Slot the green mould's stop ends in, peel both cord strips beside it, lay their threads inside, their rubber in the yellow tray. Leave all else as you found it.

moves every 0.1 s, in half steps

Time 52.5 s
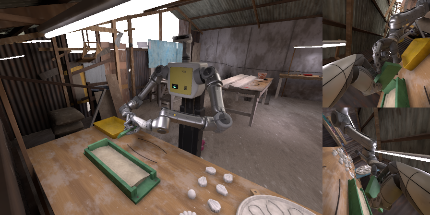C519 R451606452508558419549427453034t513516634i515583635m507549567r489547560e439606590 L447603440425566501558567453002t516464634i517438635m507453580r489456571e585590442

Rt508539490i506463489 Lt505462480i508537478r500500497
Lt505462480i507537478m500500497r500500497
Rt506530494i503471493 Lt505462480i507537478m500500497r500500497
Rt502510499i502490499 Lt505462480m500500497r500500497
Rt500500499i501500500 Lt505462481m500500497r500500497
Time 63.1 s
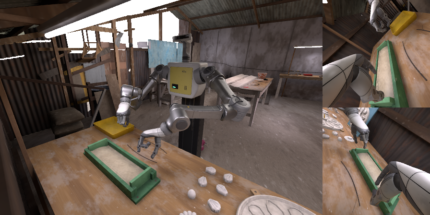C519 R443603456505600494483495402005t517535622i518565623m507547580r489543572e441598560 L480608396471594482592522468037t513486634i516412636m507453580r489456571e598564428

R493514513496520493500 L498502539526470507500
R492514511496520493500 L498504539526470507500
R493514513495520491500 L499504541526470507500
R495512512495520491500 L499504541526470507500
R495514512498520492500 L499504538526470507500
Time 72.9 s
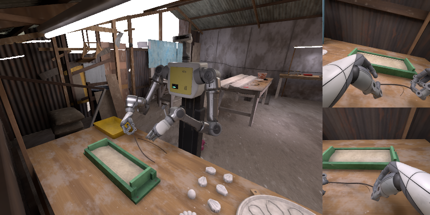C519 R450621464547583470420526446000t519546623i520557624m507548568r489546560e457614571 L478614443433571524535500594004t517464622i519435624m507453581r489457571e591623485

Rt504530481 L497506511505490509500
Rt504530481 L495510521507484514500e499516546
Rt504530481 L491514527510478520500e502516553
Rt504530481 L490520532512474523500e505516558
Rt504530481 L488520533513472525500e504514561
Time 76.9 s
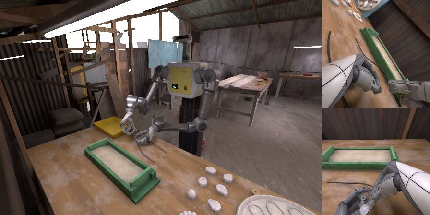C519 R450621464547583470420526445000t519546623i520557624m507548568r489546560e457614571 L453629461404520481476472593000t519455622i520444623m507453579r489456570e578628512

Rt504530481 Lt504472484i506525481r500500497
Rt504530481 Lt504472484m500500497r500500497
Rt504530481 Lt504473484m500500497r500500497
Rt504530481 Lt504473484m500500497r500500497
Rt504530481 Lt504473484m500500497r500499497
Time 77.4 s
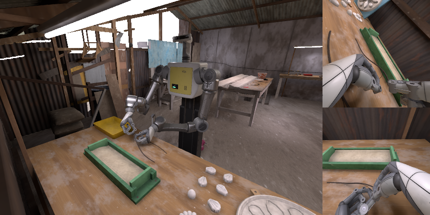C519 R450621464547583470420526445000t519546623i520557624m507548568r489546560e457614571 L453629461404520481476472593000t519454622i520444623m507453574r489456566e578628512

Rt504530481 Lt504473484m500500497r500499497
Rt504530481 L505496502499500498500t504473484m500500497r500499497
R503496501t504530481 L516494501496504493500t504473484m500500497
R503496501499498503500t504530481 L524492499491506487500t504473484m500499497r500499498
R503496501t504530481 L530490498487510480500t504473484
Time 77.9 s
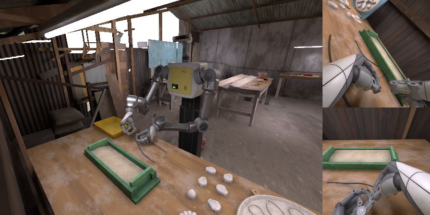C519 R450621464547583470420525445000t519546623i520557624m507548568r489546560e457614571 L456629461405524482476476594000t519454622i520444623m507453569r489455561e580628512

Rt504530481 L529488499484512472500t504473484m500499498r500498499e524498463
R503496501498498501500t504530481 L517488498483514471500t504473484
R503496501499498503500t504530481 L507488496482514469500t504473484e503492449
R501496502499498503500t504530481 L503488496482514469500t504473484e498488438
R501494502499498503500t504530481 L503488496482514469500t504473484e494486440
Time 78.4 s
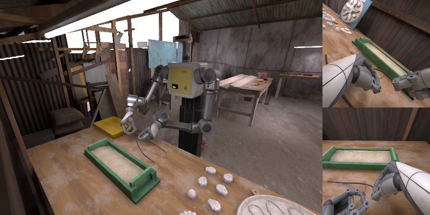C519 R450620464546584470421523444000t519546623i520557624m507548568r489546560e457614572 L460627460412546488484496599000t519454622i520444623m507452567r489453560e584627500

R503494501499496503500t504530481 L503488496482514469500t504473484e491488448
R503494501499496503500t504530481 L504488498482514469500t504473484e489488456
R503494501499496503500t504530481 L504490498482514469500t504473484e487486457
R501494502498496505500t504530481 L502488499482514469500t504473484e485484458
R501494502t504530481 L502488499482514469500t504473485e481484458
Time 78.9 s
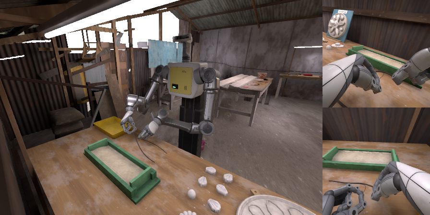C519 R450619464545584471422521441000t519546623i520557624m507548568r489546560e456614572 L461626459425565489497514599000t519454622i520444623m507452567r489453560e581623489

R503494501497498504500t504530481 L501488497480514470500t504473485
R503494501497496504500t504530481 L502490499482514469500t504473484
R503494501500496504500t504530481 L502490499482514469500t504473484
R501494502500496504500t504530481 L502490499482514469500t504473484
R501494502497496504500t504530481 L502490499482514469500t504473484e476478461
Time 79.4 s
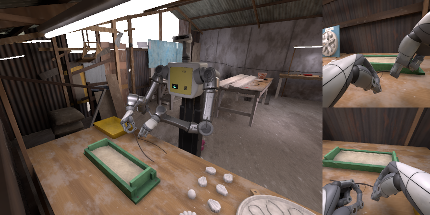C519 R450618464542586471423517438000t519546623i520557624m507548568r489546560e455613572 L462624458446582484517530594000t519454622i520444623m507452567r489453560e576619480

R501496502497496504500t504530481 L500490500482514469500t504473484e475476459
R503494501t504530481 L503490496482514469500t504473484
R503494501499498503500t504530481 L508492489484516472500t504473484
R503494501499496503500t504530481 L517492480486520478500t504473484
Rt504530481 L525492469490522485500t504473485
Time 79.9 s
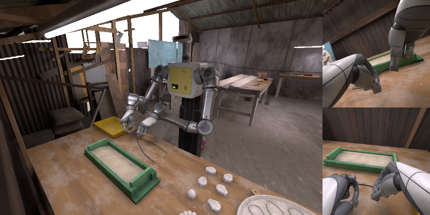C519 R450618464541587471425514436000t519546623i520557624m507548568r489546560e454613573 L464623456465591477538537585000t519454622i520444623m507452567r489453560e574614470

R503496501499498503500t504530481 L533492459493522490500t504473485
Rt504530481 L535492455496522493500t504473484e557470444
R499494503499498503500t504530481 L535494455496522493500t504473484e559466445
Rt504530481 L530494462495520496500t504473484e551466454
Rt504530481 L525494469495516496500t504473485
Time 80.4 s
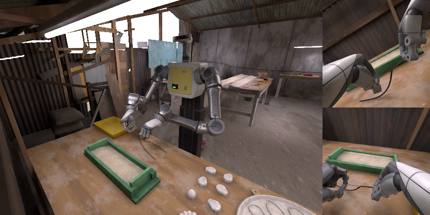C519 R450617464540587472426513434000t519546623i520557624m507548568r489546560e454613573 L472621445467592479557537574000t519454622i520444623m507452567r489453560e587607457

Rt504530481 L516496483t504473485
Rt504530481 Lt504473484
Rt504530481 Lt504473484
Rt504530481 Lt504473484
Rt504530481 Lt504473484
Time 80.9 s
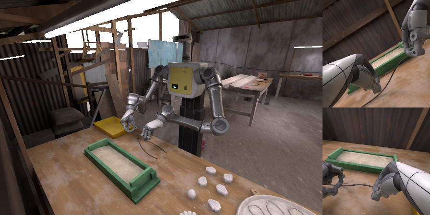C519 R450617464540587472426513434000t519546623i520557624m507548568r489546560e453613573 L474621443468592479560537571000t519454622i520444623m507452567r489453560e590605455

R501498502501500502500t504530481 Lt504473484
Rt504530481 Lt504473484
Rt504530481 L498498501t504473484
Rt504530481 Lt504473484
Rt504530481 L501498502t504473484
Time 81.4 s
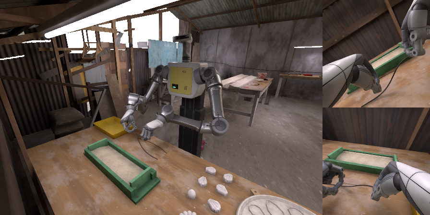C519 R450617464539588472425512434000t519546623i520557624m507548568r489546560e453613573 L473621443468592479560537571000t519454622i520444623m507452567r489453560e590605455

Rt504530481 Lt504473484
Rt504530481 Lt504473484
Rt504530481 Lt504473484
Rt504530481 Lt504473484
R497492508498498501500t504530481 L498492496500502500500t504473484
R489480522496496505500t504530481 L496476484503508501500t504473484
R477466539495496507500t504530481 L493456465505516502500t504473484
R466450553495496507500t504530481 L490438449508522503500t504473485
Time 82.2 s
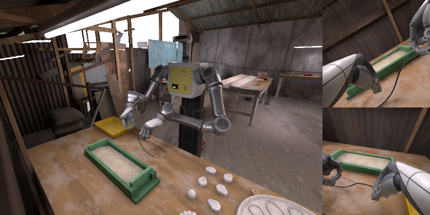C519 R447612469537588470427508433000t519546623i520557624m507548568r489546560e451612576 L472616438466592484565536567000t519454622i520444623m507452567r489453560e591601451

R458440567496494506500t504530481 L489426434508524503500t504473485e515420429
R455434570496494506500t504530481 L485418431508520503500t504473484
R452434574495494507500t504530481 L484414429507514501500t504473484
R452432574495494507500t504530481 L485412431t504473484
R453432576495494507500t504530481 L485412431504500498500t504473484
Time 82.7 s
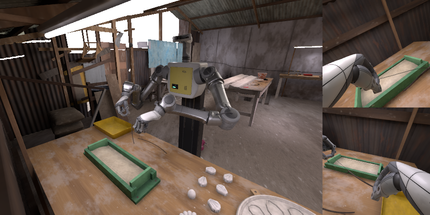C519 R435596487532589468430500429000t519546623i520557624m507548568r489546560e441608589 L468595421464593494573533561000t519454622i520444623m507452567r489453560e591581435

R452432574496494506500t504530481 L485414431503498496500t504473484
R452434574496494506500t504530481 L484416429503496496500t504473484e470424464
R452434574496494506500t504530481 L484416429501496497500t504473484
R454432573495494507500t504530481 L485414431501496497500t504473484
R454432573495494507500t504530481 L485414431503496496500t504473484
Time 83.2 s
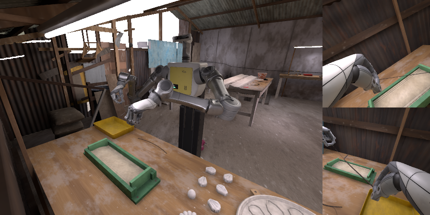C519 R422579505529589465434492426000t519546624i520557624m507548568r489546560e432599603 L463574403467594496572529563000t519454622i520444623m507452567r489453560e585563427

R454434573495494507500t504530481 L486416433t504473484
R456436572495494507500t504530481 L485420436501498497500t504473484
R460442563496496506500t504530481 L486428442501498497500t504473484
R469454549t504530481 L491440455501498497500t504473485
R481470532t504530481 L495462469t504473485
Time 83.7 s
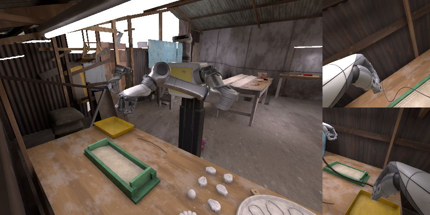C519 R412565520525590464437487424000t519546624i520557624m507548568r489546560e426590616 L460556388469595497572525565000t519454622i520444623m507452567r489453560e576547423

R492484515t504530481 L500482487t504473484
Rt504530481 Lt504473484
Rt504530481 Lt504473484
Rt504530481 Lt504473484
Rt504530481 Lt504473484
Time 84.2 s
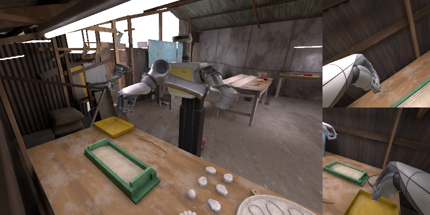C519 R411564521525590464437487424000t519546624i520557624m507548568r489546560e425589617 L460555387469595497572525565000t519454622i520444623m507452567r489453560e575546423

Rt504530481 Lt504473484
Rt504530481 Lt504473484
Rt504530481 Lt504473484
Rt504530481 Lt504473484
Rt504530481 Lt504473484
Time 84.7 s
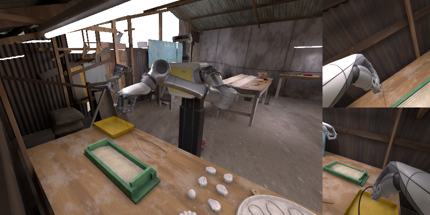C519 R411564521525590464437487424000t519546624i520557624m507548568r489546560e425589617 L460555387469595496572525565000t519454622i520444623m507452567r489453560e575546423

Rt504530481 Lt504473484
Rt504530481 Lt504473484
Rt504530481 Lt504473484
Rt504530481 Lt504473484
Rt504530481 Lt504473484
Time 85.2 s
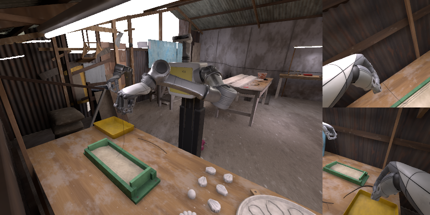C519 R411564521525590464437487424000t519546624i520557624m507548568r489546560e425589617 L460555387469595496572525565000t519454622i520444623m507452567r489453560e575546423

Rt504530481 Lt504473484
Rt504530481 Lt504473484
Rt504530481 Lt504473484
Rt504530481 Lt504473484
Rt504530481 Lt504473484
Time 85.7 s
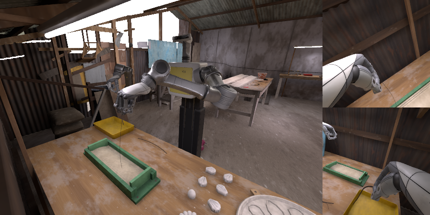C519 R411564521525590464437487424000t519546624i520557624m507548568r489546560e425589617 L460555387469595496572525565000t519454622i520444623m507452567r489453560e575546423

Rt504530481 Lt504473484
Rt504530481 Lt504473484
Rt504530481 Lt504473484
Rt504530481 Lt504473484
Rt504530481 Lt504473484
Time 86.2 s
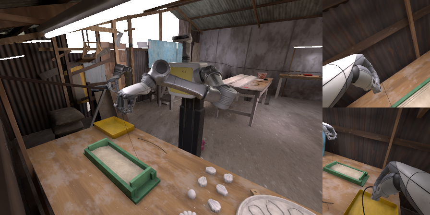C519 R411564521525590464437487424000t519546624i520557624m507548568r489546560e425589617 L460555387469595496572525565000t519454622i520444623m507452567r489453560e575546423

Rt504530481 Lt504473484
Rt504530481 Lt504473484
Rt504530481 Lt504473484
Rt504530481 Lt504473484
Rt504530481 Lt504473484
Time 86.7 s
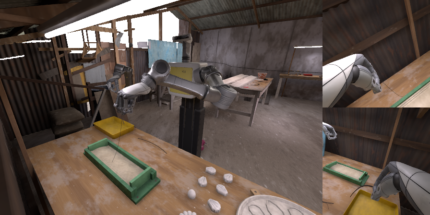C519 R411564521525590464437487424000t519546624i520557624m507548568r489546560e425589617 L460555387469595496572525565000t519454622i520444623m507452567r489453560e575546423

Rt504530481 Lt504473484
Rt504530481 Lt504473484
Rt504530481 Lt504473484
Rt504530481 Lt504473484
Rt504530481 Lt504473484
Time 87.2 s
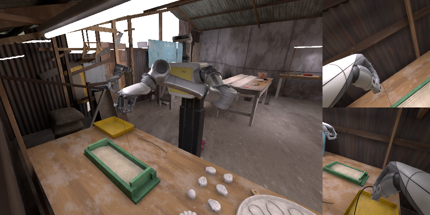C519 R411564521525590464437487424000t519546624i520557624m507548568r489546560e425589617 L460555387469595496572525565000t519454622i520444623m507452567r489453560e575546423

Rt504530481 Lt504473484
Rt504530481 Lt504473484
Rt504530481 Lt504473484
Rt504530481 Lt504473484
Rt504530481 Lt504473484
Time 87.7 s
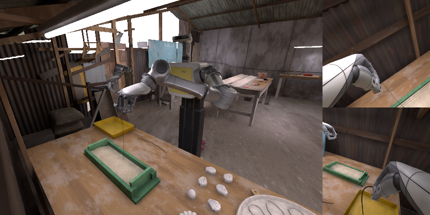C519 R411564521525590464437487424000t519546624i520557624m507548568r489546560e425589617 L460555387469595496572525565000t519454622i520444623m507452567r489453560e575546423

Rt504530481 Lt504473484
Rt504530481 Lt504473484
Rt504530481 Lt504473484
Rt504530481 Lt504473484
Rt504530481 Lt504473484
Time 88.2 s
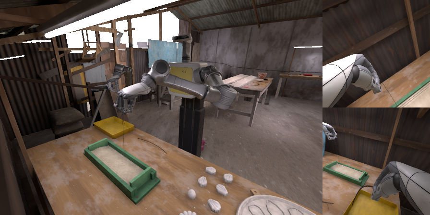C519 R411564521525590464437487424000t519546624i520557624m507548568r489546560e425589617 L460555387469595496572525565000t519454622i520444623m507452567r489453560e575546423

Rt504530481 Lt504473484
Rt504530481 Lt504473484
Rt504530481 Lt504473484
Rt504530481 Lt504473484
Rt504530481 Lt504473484
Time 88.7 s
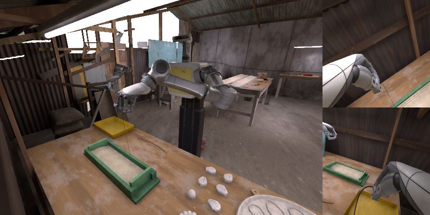C519 R411564521525590464437487424000t519546624i520557624m507548568r489546560e425589617 L460555387469595496572525565000t519454622i520444623m507452567r489453560e575546423

Rt504530481 Lt504473484
Rt504530481 Lt504473484
Rt504530481 Lt504473484
Rt504530481 Lt504473484
Rt504530481 Lt504473484
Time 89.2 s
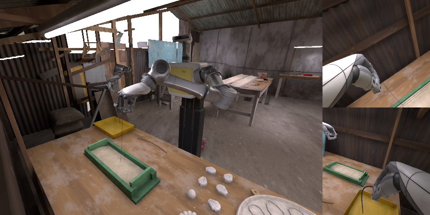C519 R411564521525590464437487424000t519546624i520557624m507548568r489546560e425589617 L460555387469595496572525565000t519454622i520444623m507452567r489453560e575546423

Rt504530481 Lt504473484
Rt504530481 Lt504473484
Rt504530481 Lt504473484
Rt504530481 Lt504473484
Rt504530481 Lt504473484
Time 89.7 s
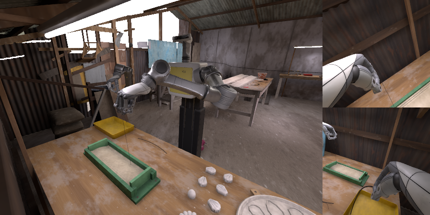C519 R411564521525590464437487424000t519546624i520557624m507548568r489546560e425589617 L460555387469595496572525565000t519454622i520444623m507452567r489453560e575546423

Rt504530481 Lt504473484
Rt504530481 Lt504473484
Rt504530481 Lt504473484
Rt504530481 Lt504473484
Rt504530481 Lt504473484
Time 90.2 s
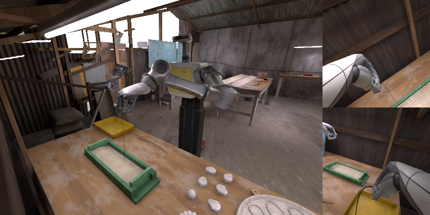C519 R411564521525590464437487424000t519546624i520557624m507548568r489546560e425589617 L460555387469595496572525565000t519454622i520444623m507452567r489453560e575546423

Rt504530481 Lt504473484
Rt504530481 Lt504473484
Rt504530481 Lt504473484
Rt504530481 Lt504473484
Rt504530481 Lt504473484
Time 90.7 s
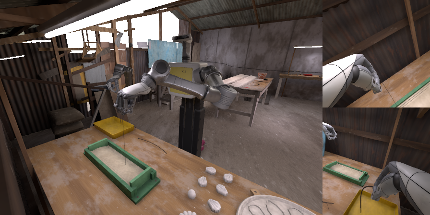C519 R411564521525590464437487424000t519546624i520557624m507548568r489546560e425589617 L460555387469595496572525565000t519454622i520444623m507452567r489453560e575546423

Rt504530481 Lt504473484
Rt504530481 Lt504473484
Rt504530481 Lt504473484
Rt504530481 Lt504473484
Rt504530481 Lt504473484
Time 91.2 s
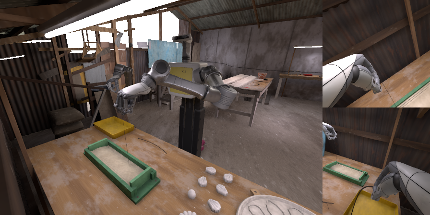C519 R411564521525590464437487424000t519546624i520557624m507548568r489546560e425589617 L460555387469595496572525565000t519454622i520444623m507452567r489453560e575546423

Rt504530481 Lt504473484
Rt504530481 Lt504473484
Rt504530481 Lt504473484
Rt504530481 Lt504473484
Rt504530481 Lt504473484
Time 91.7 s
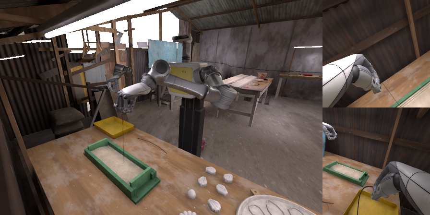C519 R411564521525590464437487424000t519546624i520557624m507548568r489546560e425589617 L460555387469595496572525565000t519454622i520444623m507452567r489453560e575546423

Rt504530481 Lt504473484
Rt504530481 Lt504473484
Rt504530481 Lt504473484
R504502498503500501500t504530481 L501504502t504473484
R505514493506504504500t504530481 L499524503t504473484
